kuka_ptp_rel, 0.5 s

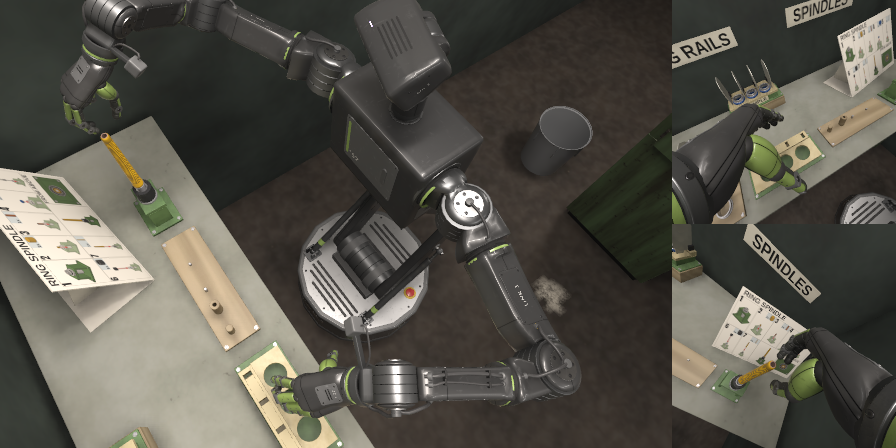R joints 106 62 -67 92 81 -93 27, 510 -350 1205, 1 0 -100, 100 3 1, 34, tips 15 22 125, 24 72 125, 7 71 125, -10 39 64, -21 39 58. L joints 84 77 -66 111 100 -64 32, 458 267 1090, -8 -43 -90, -98 18 0, 96, tips 15 12 123, 21 -106 124, 4 -106 125, -13 -107 122, -28 -104 102. Torso joints 413. Base. Camera 513 366 2005, -28 -30 -91, -80 60 5

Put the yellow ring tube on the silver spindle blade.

R: PTP_REL {A1 1.95, A2 11.42, A3 4.91, A4 7.49, A5 5.93, A6 -5.84, A7 -3.16}
R: SET_ring({ring_x 0.0, ring_y 0.9, ring_z 1.1})
R: SET_little({little_x -0.8, little_y -0.1, little_z 1.0})
L: PTP_REL {A1 -0.07, A2 -0.16, A3 -0.05, A4 -0.31, A5 0.02, A6 0.01, A7 -0.18}
